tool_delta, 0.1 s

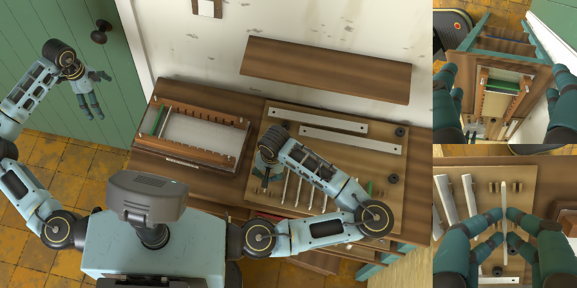R 118 1317 525, 0 100 1, -97 0 24, 0, tips 19 -9 130, 19 8 131, -19 8 131, -19 -8 131. L -390 1223 741, 24 97 -2, 7 0 100, 112, tips 19 66 131, 19 -66 131, -19 -66 131, -19 66 131. Base. Camera 1409, -3 90 43, 100 3 0

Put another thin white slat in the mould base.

R481558474500500501500t500507497i500487494m500488494r500512494 L500501500500500500500 B500500500
